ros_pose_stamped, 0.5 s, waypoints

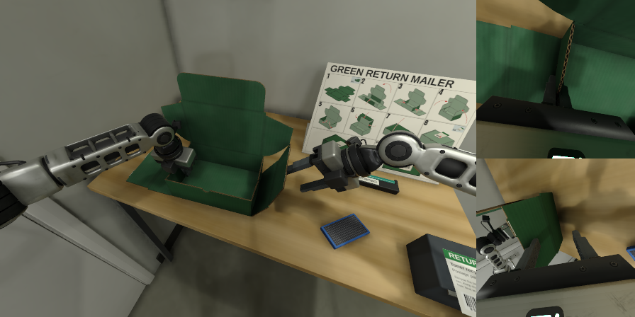R 412 -142 962, 19 68 -71, -20 -68 -70, 64. L 505 178 869, 20 -7 -98, -27 -96 1, 3. Base. Head 1 47. Camera 119 1 1348, 68 1 -73, 2 -100 0
right_pose: {position: {x: 0.4119, y: -0.1419, z: 0.9619}, orientation: {x: -0.916, y: 0.129, z: -0.052, w: 0.377}}
right_gripper: {position: 0.0641}
left_pose: {position: {x: 0.5052, y: 0.1777, z: 0.8690}, orientation: {x: 0.985, y: -0.134, z: 0.106, w: 0.019}}
left_gripper: {position: 0.0032}
base: {forward: 0.0000, left: 0.0000, turn_left: 0.000}
head: {pan: 0.018, tilt: 0.819}

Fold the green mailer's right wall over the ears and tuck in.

right_pose: {position: {x: 0.4294, y: -0.0754, z: 0.9658}, orientation: {x: -0.915, y: 0.127, z: -0.052, w: 0.379}}
right_gripper: {position: 0.0652}
left_pose: {position: {x: 0.5032, y: 0.1748, z: 0.8626}, orientation: {x: 0.985, y: -0.135, z: 0.105, w: 0.019}}
left_gripper: {position: 0.0000}
base: {forward: -0.0001, left: -0.0001, turn_left: 0.000}
